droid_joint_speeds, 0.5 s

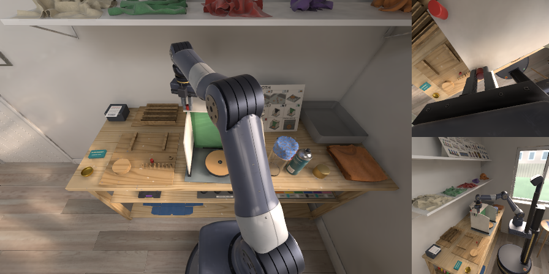R joints -24 46 43 0 92 -141, 588 236 342, -1 0 -100, -26 -96 1, 17. Torso joints 582. Base. Head 0 49. Camera 20 155 785, 66 0 -75, 0 -100 0

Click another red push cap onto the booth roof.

[0.00, 0.00, 0.01, -0.01, -0.01, 0.00, 0.68, 0.001, 0.000, 0.000, 0.000, 0.00, 0.00]
